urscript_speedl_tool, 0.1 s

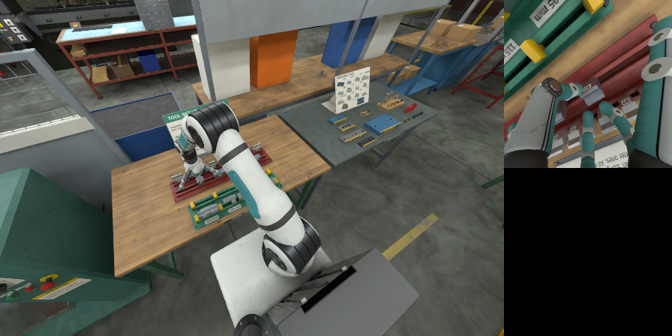R -297 784 543, 0 100 0, -47 1 88, 38, tips 0 -27 146, 112 -36 130, 15 21 146, -16 22 146, -112 -36 130. Camera 877, 0 79 61, 100 0 0

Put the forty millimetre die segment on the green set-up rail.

speedl(in_tool([-0.006, 0.019, 0.003, 0.00, 0.00, 0.00]), a=5)
rq_move(194)
set_thumb([0.000, 0.000, 0.000])
set_index([0.000, 0.000, 0.000])
set_middle([0.000, 0.000, 0.000])
set_ring([0.000, 0.000, 0.000])
set_little([0.006, -0.009, 0.007])
